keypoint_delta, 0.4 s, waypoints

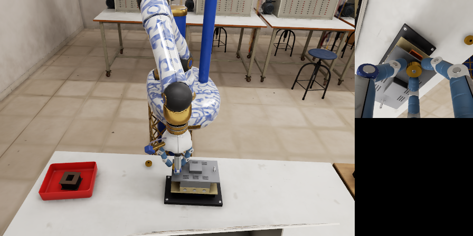R 12 575 534, 1 100 1, -8 -1 100, 28, tips 0 -21 146, 19 11 146, -19 11 146. Base. Camera 703, 2 59 81, 100 -3 0

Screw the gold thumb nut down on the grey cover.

R501500500500499520498500480t500501500i497498500m502499500 B500500500
